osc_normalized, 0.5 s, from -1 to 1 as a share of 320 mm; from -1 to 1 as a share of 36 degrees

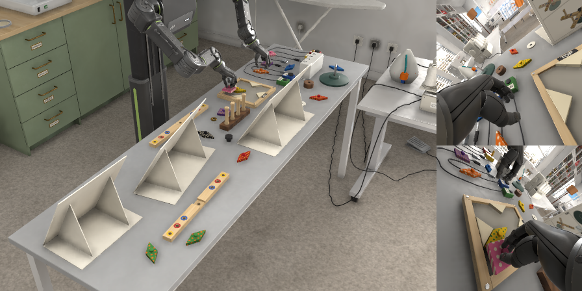R 322 129 61, 0 0 -100, 79 61 0, 8, tips 13 28 105, 20 48 106, 5 49 106, -9 34 51, -18 34 46. L 389 353 94, -1 -1 -100, -96 -28 1, 27, tips 12 -20 105, 20 -59 105, 5 -59 106, -8 -33 56, -18 -32 50. Base. Camera 1511 -1820 1249, -45 69 -56, 84 54 -1

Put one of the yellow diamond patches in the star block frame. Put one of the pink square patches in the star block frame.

[0.000, 0.001, 0.001, 0.001, 0.007, 0.005, 1.00, 0.000, 0.000, 0.000, 0.000, 0.000, 0.000, 0.000, 0.000, 0.000, 0.000, 0.000, 0.000, 0.000, 0.000, 0.000, 0.061, 0.238, 0.000, 0.003, 0.007, 0.560, 0.33, 0.000, 0.000, 0.000, 0.000, 0.000, 0.000, 0.000, 0.000, 0.000, 0.000, 0.000, 0.000, 0.000, 0.000, 0.000, 0.000, 0.000, 0.000]
